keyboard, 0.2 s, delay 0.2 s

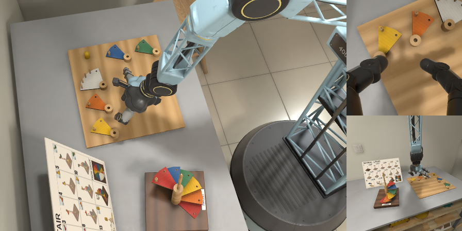R -92 1307 732, -47 87 14, 22 -3 97, 51, tips 0 -39 176, 30 125 157, 0 36 178, -30 124 157. Camera 1433, 5 88 47, 100 -6 0

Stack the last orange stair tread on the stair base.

> a13 f17 w12 l1
